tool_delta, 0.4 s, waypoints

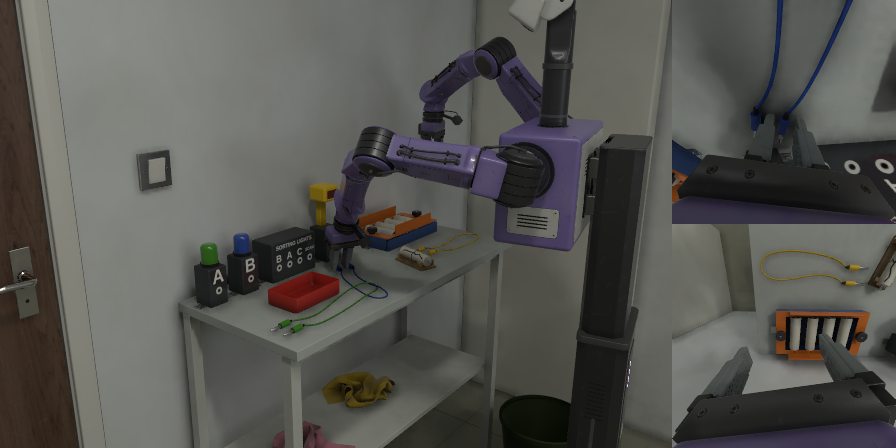R 311 376 2060, 0 100 0, -49 0 -87, 94. L 1 607 1693, -15 95 29, -90 0 -45, 28. Camera 1479, 0 28 96, 100 1 0

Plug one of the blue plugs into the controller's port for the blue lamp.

R500500500 L504499508500499500500
